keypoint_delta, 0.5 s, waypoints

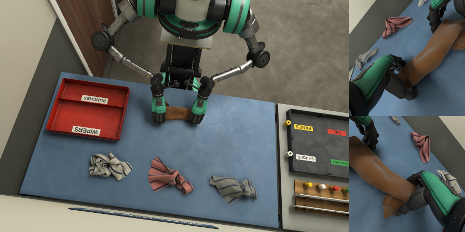R 12 1247 491, 0 100 -3, 13 -3 -99, 88, tips 14 -5 125, 21 96 127, 4 99 125, -12 97 121, -28 98 106. L 197 1248 491, -1 100 -3, 29 3 96, 77, tips 15 1 124, 21 -91 126, 4 -92 125, -13 -92 122, -28 -93 108. Base. Camera 2083, 6 93 36, 100 -7 0

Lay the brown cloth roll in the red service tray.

R498501501508499446494501550t502537498i499476498m500483499r500494500l500494503 L501503501488498462510500533t501472499i500512500m500507499r500503500l500503501 B500500500
